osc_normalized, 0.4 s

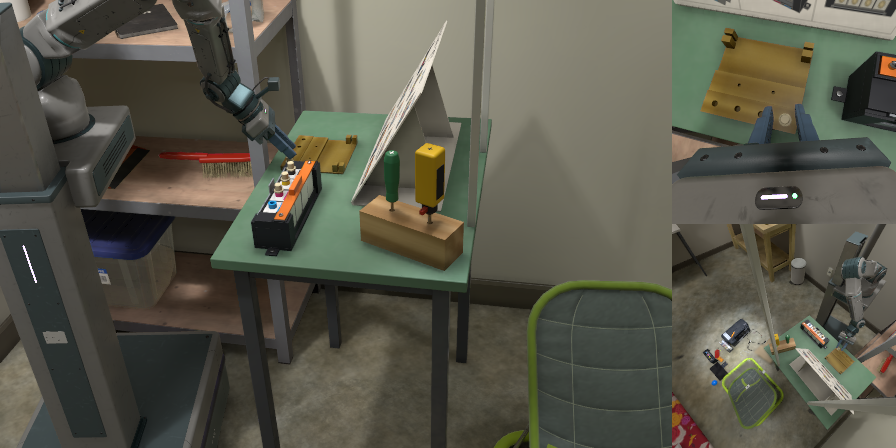R 183 -477 47, 7 -60 -80, -99 -11 0, 29. Base. Camera -1382 -698 856, 84 7 -54, 4 -100 -6

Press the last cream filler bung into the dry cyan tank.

[-0.001, 0.004, -0.078, 0.000, 0.000, 0.000, 0.47, 0.000, 0.000, 0.000]
